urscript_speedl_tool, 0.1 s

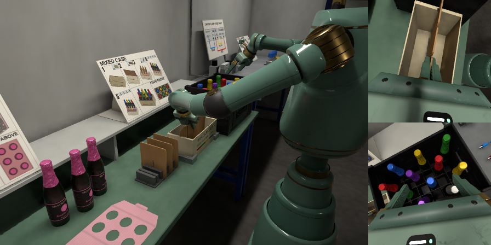R 291 300 1400, -42 79 44, 72 0 70, 110. L 43 497 1059, 29 82 50, 87 0 -50, 2. Base. Camera 610, 0 41 91, 100 -1 0

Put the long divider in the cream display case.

speedl(in_tool([0.000, 0.000, 0.000, 0.00, 0.00, 0.00]), a=5) # right
rq_move(0) # right
speedl(in_tool([0.001, 0.003, -0.004, 0.00, 0.00, 0.00]), a=5) # left
rq_move(189) # left
set_base([0.000, 0.000, 0.00])
